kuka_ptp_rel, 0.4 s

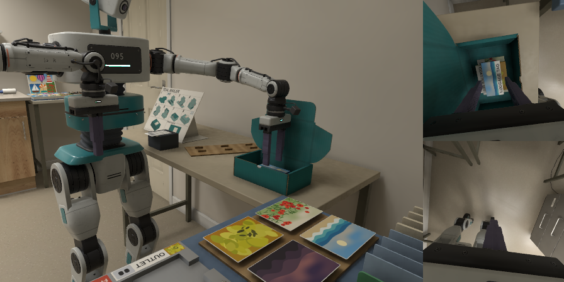R joints 91 50 -93 135 89 -88 85, 310 -170 154, 0 0 -100, 0 -100 0, 0. L joints 84 37 -95 53 91 -80 13, 597 352 80, 0 0 -100, -6 -100 -1, 67. Torso joints 395. Base. Camera 1130 -545 415, -66 70 -26, 72 69 2

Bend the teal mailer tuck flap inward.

R: PTP_REL {A1 0.02, A2 -0.01, A3 0.03, A4 -0.04, A5 0.06, A6 -0.02, A7 -0.03}
L: PTP_REL {A1 4.49, A2 9.10, A3 1.00, A4 23.56, A5 -1.07, A6 -4.60, A7 14.61}
